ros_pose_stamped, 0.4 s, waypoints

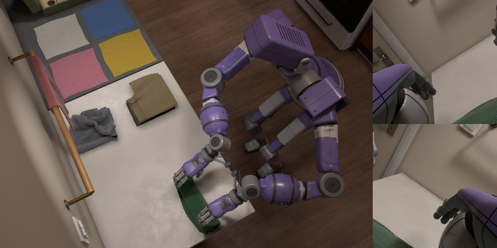R 648 162 907, 31 5 -95, 95 7 31, 85, tips 15 -3 125, 21 97 126, 4 97 125, -13 97 122. L 635 325 908, 31 -1 -95, -95 -7 -31, 85, tips 15 3 124, 21 -96 125, 4 -97 125, -12 -97 122. Base. Camera 865 578 2415, -20 -39 -90, -89 46 0
right_pose: {position: {x: 0.6475, y: 0.1618, z: 0.9069}, orientation: {x: 0.670, y: 0.725, z: 0.127, w: 0.097}}
right_gripper: {position: 0.0850}
right_thumb: {thumb_x: 0.0153, thumb_y: -0.0032, thumb_z: 0.1247}
right_index: {index_x: 0.0209, index_y: 0.0968, index_z: 0.1258}
right_middle: {middle_x: 0.0040, middle_y: 0.0969, middle_z: 0.1254}
right_ring: {ring_x: -0.0125, ring_y: 0.0972, ring_z: 0.1217}
left_pose: {position: {x: 0.6347, y: 0.3251, z: 0.9082}, orientation: {x: -0.722, y: 0.674, z: -0.120, w: 0.104}}
left_gripper: {position: 0.0850}
left_thumb: {thumb_x: 0.0150, thumb_y: 0.0034, thumb_z: 0.1245}
left_index: {index_x: 0.0209, index_y: -0.0964, index_z: 0.1255}
left_middle: {middle_x: 0.0041, middle_y: -0.0969, middle_z: 0.1250}
left_ring: {ring_x: -0.0123, ring_y: -0.0974, ring_z: 0.1216}
base: {forward: 0.0000, left: 0.0000, turn_left: 0.000}

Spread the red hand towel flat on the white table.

right_pose: {position: {x: 0.6511, y: 0.1558, z: 0.9152}, orientation: {x: 0.668, y: 0.722, z: 0.141, w: 0.108}}
right_gripper: {position: 0.0960}
right_thumb: {thumb_x: 0.0153, thumb_y: -0.0112, thumb_z: 0.1237}
right_index: {index_x: 0.0209, index_y: 0.1042, index_z: 0.1248}
right_middle: {middle_x: 0.0040, middle_y: 0.1049, middle_z: 0.1254}
right_ring: {ring_x: -0.0125, ring_y: 0.1057, ring_z: 0.1217}
left_pose: {position: {x: 0.6393, y: 0.3195, z: 0.9158}, orientation: {x: -0.717, y: 0.675, z: -0.133, w: 0.115}}
left_gripper: {position: 0.0960}
left_thumb: {thumb_x: 0.0150, thumb_y: 0.0109, thumb_z: 0.1240}
left_index: {index_x: 0.0209, index_y: -0.1039, index_z: 0.1250}
left_middle: {middle_x: 0.0041, middle_y: -0.1044, middle_z: 0.1260}
left_ring: {ring_x: -0.0124, ring_y: -0.1049, ring_z: 0.1216}
base: {forward: -0.0001, left: 0.0000, turn_left: 0.000}
